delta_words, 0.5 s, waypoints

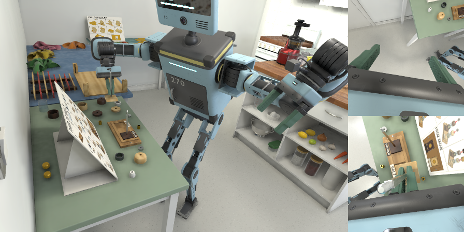R -255 477 1031, 21 87 -44, -90 -1 -43, 6. L 302 289 561, -51 86 -3, -6 0 100, 110. Base. Camera 678, 5 49 87, 99 -11 0

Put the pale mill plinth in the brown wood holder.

R right 43 down 57 near 4 ccw 2 close 6 B500500500
